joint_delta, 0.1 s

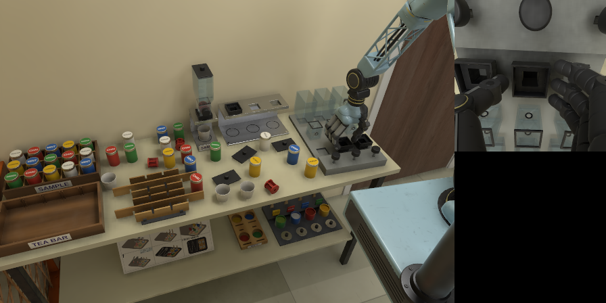R joints 17 56 13 102 -26 25 -78, 703 -86 63, -1 0 -100, -4 100 0, 63, tips 0 -44 176, 30 42 178, 0 42 178, -30 42 178. Torso joints 609. Base. Camera -281 600 962, 73 -15 -66, -19 -98 1

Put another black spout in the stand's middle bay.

R498504497499498495502489t500507500i500493500m500493500r500493500 B500500500
